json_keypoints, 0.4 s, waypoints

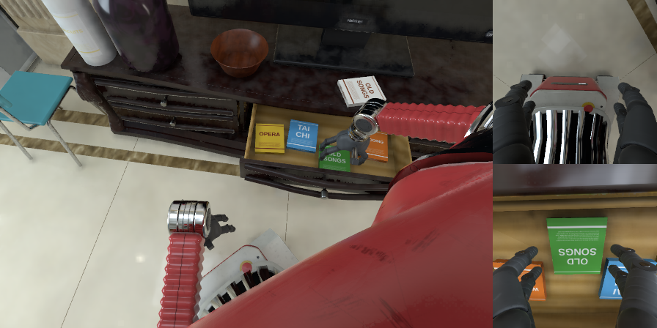R 297 -545 64, 4 -5 -100, 71 71 -1, 111, tips 18 -64 146, 18 63 147, -18 64 147, -18 -64 147. L 325 -20 100, 0 0 -100, 0 -100 0, 126, tips 18 74 147, 18 -74 147, -18 -74 147, -18 74 147. Head -37 63. Camera 164 -37 815, 36 -27 -89, -60 -80 0
{"right": {"points": [292.7, -539.4, 183.7, 250.9, -591.1, 64.3, 343.6, -498.6, 63.6], "thumb": [18.4, -64.1, 146.5], "index": [18.4, 62.9, 147.2], "middle": [-18.4, 63.8, 146.9], "ring": [-18.4, -64.1, 146.7]}, "left": {"points": [325.6, -20.6, 219.8, 325.3, -93.5, 99.7, 325.2, 52.6, 99.9], "thumb": [18.4, 74.0, 146.6], "index": [18.4, -74.1, 146.5], "middle": [-18.4, -74.1, 146.5], "ring": [-18.4, 74.1, 146.5]}, "head": [-0.639, 1.106]}

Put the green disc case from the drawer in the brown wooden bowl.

{"right": {"points": [287.2, -532.8, 184.5, 244.6, -584.6, 65.1, 338.2, -491.2, 64.3], "thumb": [18.4, -64.8, 147.0], "index": [18.4, 64.1, 146.9], "middle": [-18.4, 64.4, 146.8], "ring": [-18.4, -63.9, 146.9]}, "left": {"points": [325.6, -20.6, 219.5, 325.3, -93.5, 99.5, 325.1, 52.6, 99.6]}}
